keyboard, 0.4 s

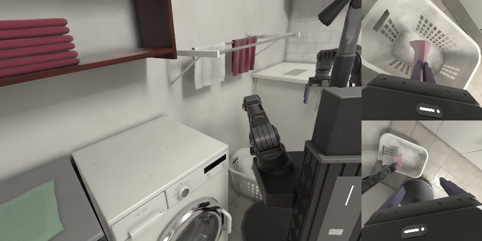R 778 479 1102, 0 100 0, 99 0 -11, 110. L 522 1003 1236, 23 94 24, 93 -14 -34, 9. Camera 1377, -4 43 90, 99 10 0

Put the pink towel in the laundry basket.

R> d1 L> d29 f87 w19 i1 j1 x4
